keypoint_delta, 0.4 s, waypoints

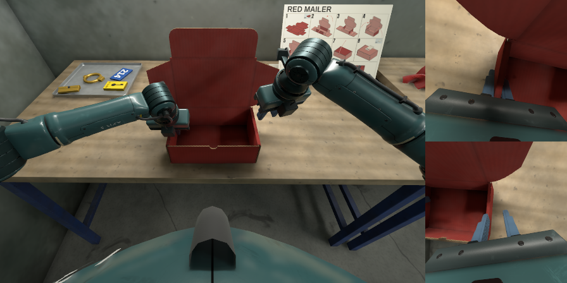R 150 357 425, -8 91 41, 96 -5 29, 30. L -121 459 459, 0 90 43, 100 0 0, 9. Base. Head 0 48. Camera 1266, 0 74 67, 100 0 0

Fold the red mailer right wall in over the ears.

R500500500 L500500500491499500509500500 B502504497 E500500
